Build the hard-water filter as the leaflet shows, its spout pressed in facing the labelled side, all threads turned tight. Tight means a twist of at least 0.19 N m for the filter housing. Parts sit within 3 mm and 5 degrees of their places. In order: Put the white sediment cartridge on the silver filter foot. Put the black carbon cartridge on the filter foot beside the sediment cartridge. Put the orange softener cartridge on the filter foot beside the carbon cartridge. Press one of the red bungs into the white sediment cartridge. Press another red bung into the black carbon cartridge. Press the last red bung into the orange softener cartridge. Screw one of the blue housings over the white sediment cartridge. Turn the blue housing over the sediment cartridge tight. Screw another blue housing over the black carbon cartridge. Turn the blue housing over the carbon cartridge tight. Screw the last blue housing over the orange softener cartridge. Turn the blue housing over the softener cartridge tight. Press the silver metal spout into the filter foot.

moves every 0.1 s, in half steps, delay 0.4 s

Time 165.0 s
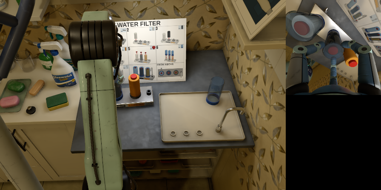C550 R463687433500600500598500520053t500466646i530517646m470518646e474584358

R500498500500528500500
R500498500500528500500
R500498500500528500500i471489488
R501498502500520500500
R501498502500514500500m524482488
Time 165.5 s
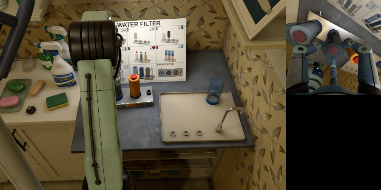C550 R463687433500600500600500498053t500466646i531516646m471518646e474583358

R500498500502510499500
R500500500500498500500
hold
hold
hold
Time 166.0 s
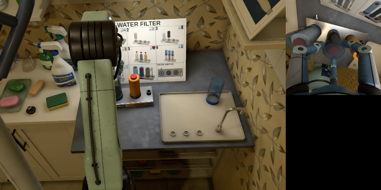C550 R463687433500600500598500478053t500466646i531516646m471518646e474584358

hold
Rt500517495i477490491m521485491
Rt500506499i491496498m508494498
Rt500499500i501500500m499500500
Rt500497500i502502500m498501500
Rt500496500i504503500m496502500
Rt500492500i506505500m493504500
Rt500494500m493504500
Rm496502500
R500498500i501501500
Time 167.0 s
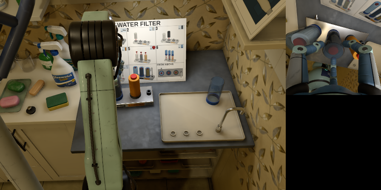C550 R463687433500600500598500479058t500463646i533517646m469518647e474583358

R500486500
R504472500500496500500
R525458501500474500500
R548448503500450500500
R573456500500432500500
